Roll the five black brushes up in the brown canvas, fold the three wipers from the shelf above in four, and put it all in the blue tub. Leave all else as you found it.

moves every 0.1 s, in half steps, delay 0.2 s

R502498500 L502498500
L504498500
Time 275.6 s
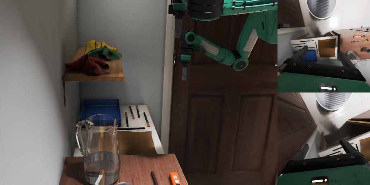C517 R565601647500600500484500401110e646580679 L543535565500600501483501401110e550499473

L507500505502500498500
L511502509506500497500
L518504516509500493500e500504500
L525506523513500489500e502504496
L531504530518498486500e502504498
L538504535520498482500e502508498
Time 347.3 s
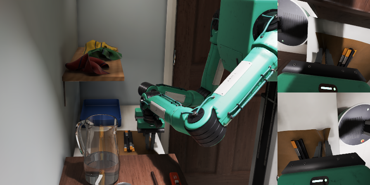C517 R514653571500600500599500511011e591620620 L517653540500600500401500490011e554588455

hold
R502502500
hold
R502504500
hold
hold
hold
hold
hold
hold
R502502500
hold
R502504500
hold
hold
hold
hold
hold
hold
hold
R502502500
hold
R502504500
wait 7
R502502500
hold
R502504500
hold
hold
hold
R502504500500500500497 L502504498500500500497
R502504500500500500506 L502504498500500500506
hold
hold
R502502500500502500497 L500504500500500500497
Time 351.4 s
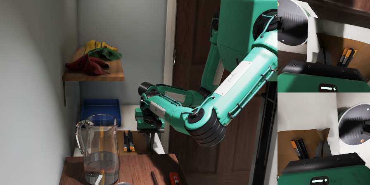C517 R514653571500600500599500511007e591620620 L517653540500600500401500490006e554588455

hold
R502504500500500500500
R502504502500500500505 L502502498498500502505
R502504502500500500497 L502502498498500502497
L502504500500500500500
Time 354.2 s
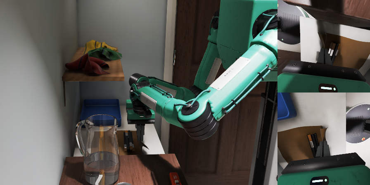C517 R503642570500600500599500510002e579618616 L506643539500600500401500490002e548583455

R472500497 L472500499
R476502497 L476504497
R482502498 L480502498
R488502499 L486502498
R490502499 L492500499
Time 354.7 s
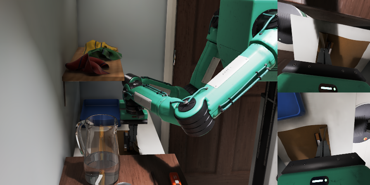C517 R496643570500600500599500510002e573616615 L499643538500600500401500490002e546581458

L498500500
L500498500
hold
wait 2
R500498500500500498500 L500500500500500498500
R498498500500500496500 L498500500500500496500
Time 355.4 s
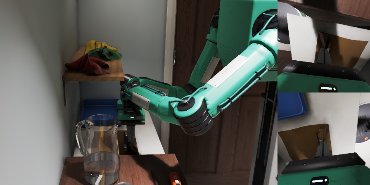C517 R494644569500600500599500510002e571615614 L497643538500600500401500490002e545581458

R496500500501500494500 L496500500501500494500
R494500499501500492500 L494500499501500492500
R492500499501500490500 L492500499501500488500
R492500499501500488500 L490500497502500486500
R492502499502500486500 L490502499501498488500
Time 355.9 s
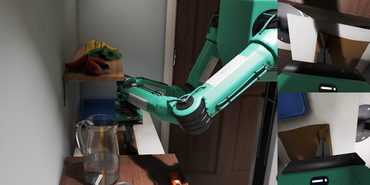C517 R492644569506600501599494510002e568614613 L495644538505600501401506490002e545580460

R490500499502500486500 L492502499499498488500
R490500499501498488500 L492502499500500486500
R492500499501500488500e463480508 L492500499502500486500
R492502499501500488500e457478521 L492500499501500488500
R492502501499500488500e457476521 L494502499501500488500
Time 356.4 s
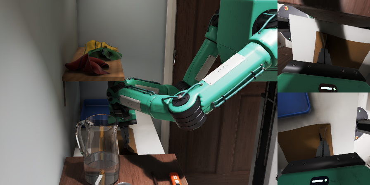C517 R489645569518598502598482511002e561610610 L492645538519598502402519490002e542579465

R494502501499500488500e462476516 L494502499501500488500
R496502500501500488500e465478510 L494502499501500490500
R496502500501500488500e467478504 L494504497501500490500
R494502499501500490500e468478500 L494504499501500488500
R494502499501500490500e468476498 L494504499501500488500
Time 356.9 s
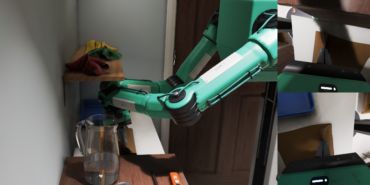C517 R487646569530595504595470511002e551605615 L490646537530595503405530490002e540578470

R496504500501500488500e470478496 L496504500501500490500
R494502499499502490500 L496502498501500492500
R496500500501502492500 L498500498501500492500
R498498498501500494500e482484496 L498498500501500494500
L498498500500500496500
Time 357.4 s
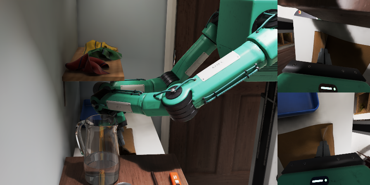C517 R485647569539592504591460510002e544600615 L488647537539592504409540490002e538577476

R500500500500500498500
R502500500
hold
hold
hold
hold
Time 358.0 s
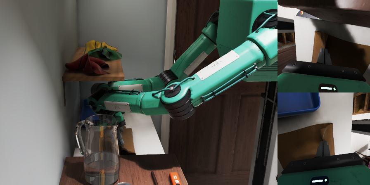C517 R485648568542591505590458510002e542598614 L488647537542591505410542490002e537577479

hold
R502498498
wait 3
R502496500500500500510
R502496500500500500518
R500496500500500502500
R500494500500500502510
R502492500500500504500
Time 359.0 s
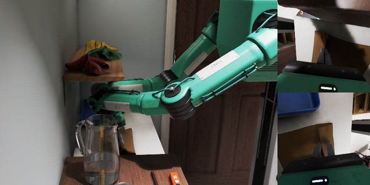C517 R485647568542591505590458510020e542598614 L488647537542591505410542490002e537577479

R502490500499500508510e498498516
R502490500499500512500e499498526
R504488502498500514510e503500529
R506486501498500518500e506502535
R506486501498500520509e505502541
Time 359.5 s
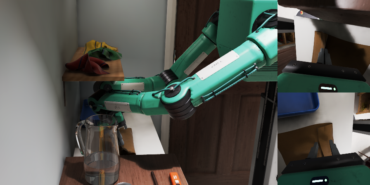C517 R485645568535594504593465510049e542598618 L488647537542591505410542490002e537577479

R510488501497500522500e512506538
R512490501497500524508 L502498498
R512490499497500524500
R514492502497500526508
R514494502497500528500
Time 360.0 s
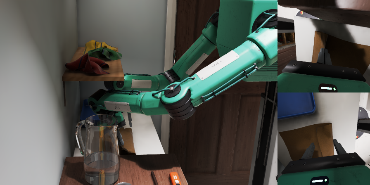C517 R487642569515599502598485511067e547600629 L488648537542591505410542490002e537577478

R516498502497500528500
R516496500497500526500
R514496500497500522500
R510498499498500516500
R508500501499500510500
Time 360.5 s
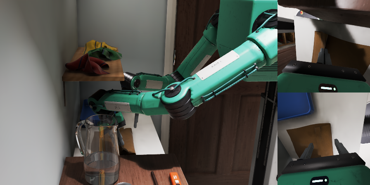C517 R490641569490599498599511511075e556605638 L488648537542591505410542490002e537577478

R504498500499500506500
hold
hold
L502498500500500500510
L502496500500500500518
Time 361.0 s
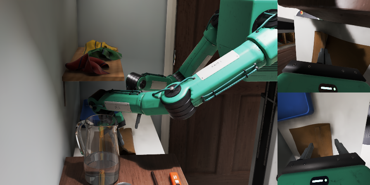C517 R491641569483598498598518510075e559606641 L488648537542591505410542490002e537577479

hold
L500494498500500502510
L502492498499500506500
L502492498499500508510
R500500498 L504492498499500510500
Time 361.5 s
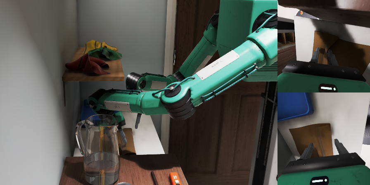C517 R491641569483598498598517510075e559606641 L487647537541591504409541490030e537577478

L504488500498500514510
R500500500 L506486501498500518500
L506486499498500520507
R500500500 L508488501498500520500
R500500498502500498497 L510492501497500522507e507498471
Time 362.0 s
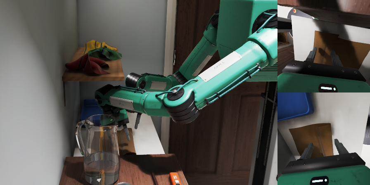C517 R491642569483598498598517510075e559606640 L488644537529596503405529490057e538577472

R500500498502500496500 L512494499497500522500
R500500498501500494500 L512494499499500522506
R500500500501500494500 L512498501499500522500
R498500500501500494500 L512500501497500522500
R500500500501500494500 L512500501498500518500
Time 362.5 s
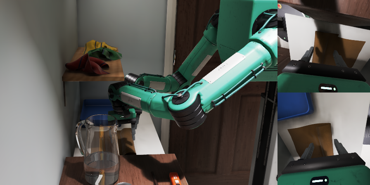C517 R490642569486599499598514511072e558605639 L490643537508600501401508489070e541578463

R500500500501500494500 L512500501498500516500
R500500500500500496500 L508498499499500512500
R500500500500500498500 L506498499499500508500
hold
hold
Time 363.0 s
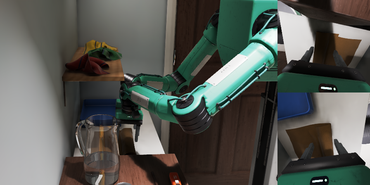C517 R490643569491600499599509511072e556605638 L492643537493600499401493489070e544579458

L502498500
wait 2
R502500500500500498500 L502502500
R504504500500500496500 L504506500500500498500
R504510500501500494500 L504510500501500494500
R502512500501500494500 L504512500501500494500
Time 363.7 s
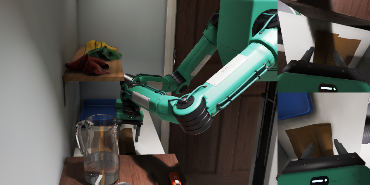C517 R490643569492600499599508511072e556605637 L493643538492600499401492489070e545580458

R502514500501500492500 L504516500501500494500
R504516500501500492500 L504516500501500494500
R504516500501500494500 L502516500501500494500
R502514500 L502514498500500496500
R502512500 L502512498
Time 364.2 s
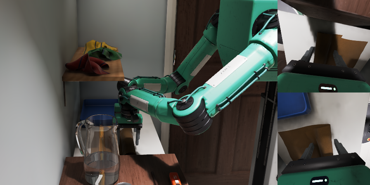C517 R490648569499600500599501511072e555605636 L493648538498600500401498489070e545581460

R502510500 L502510500
R502508500 L502508500
R502506500 L502506500
R502506500 L502506500
hold
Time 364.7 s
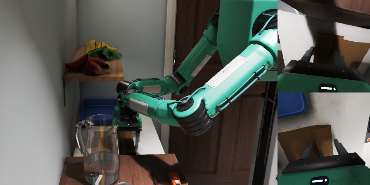C517 R490651569500600500599500511072e556605635 L493651538500600500401499489070e545582461

hold
hold
R502498500500500500496 L502500500500500500496
hold
R500498500500500500496 L502498498500500500497
hold
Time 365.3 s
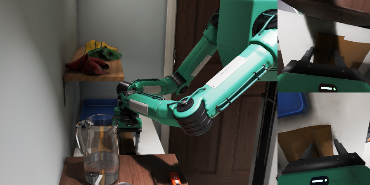C517 R490652569500600500599500511069e556605635 L493652538500600500401500489066e546582461

R502498498500500500497
L502498500
R502498500500500500496 L502498500500500500496
hold
R502498500500500500497 L502498500500500500496
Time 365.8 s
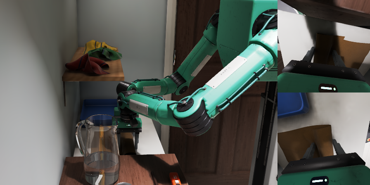C517 R490652569500600500599500511062e556605635 L493652538500600500401500489063e546582461

hold
hold
hold
R502498500500500500496 L502498500500500500496
hold
R502498500500500500497
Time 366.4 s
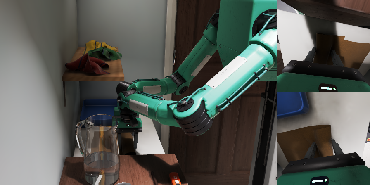C517 R490652569500600500599500511055e556605635 L493652538500600500401500489055e546582461

hold
hold
hold
R500498500500500500496 L502498500500500500496
hold
R502498498500500500497 L500498498500500500496
